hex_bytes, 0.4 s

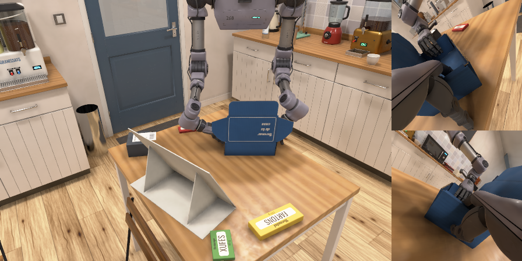R 115 776 1197, 44 90 -2, 90 -44 -4, 12, tips 15 36 122, 22 63 125, 5 63 124, -12 65 121, -32 68 109. L 346 794 1193, -1 100 0, 100 1 -6, 96, tips 15 12 123, 26 -106 124, 5 -107 125, -16 -106 122, -40 -102 103. Base. Camera 810, -2 51 86, 100 4 0

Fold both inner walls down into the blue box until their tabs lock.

7FB7FE8108E67FB809FED8008008008008008008008008008017F47F77F4803807800800800800800800000800800800800800800800800800800800800800800800800800800
